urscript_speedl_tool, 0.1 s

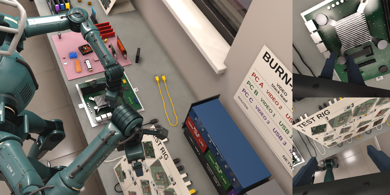R 54 807 382, 17 98 4, 22 0 -98, 110. L -33 1107 777, 0 100 0, 21 0 98, 25. Base. Camera 1170, 9 80 59, 99 -11 0

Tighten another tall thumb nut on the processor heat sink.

speedl(in_tool([0.000, 0.000, 0.000, 0.00, 0.00, 0.00]), a=5) # right
rq_move(0) # right
speedl(in_tool([-0.002, -0.001, 0.006, 0.00, 0.01, -2.22]), a=5) # left
rq_move(181) # left
set_base([0.000, 0.000, 0.00])
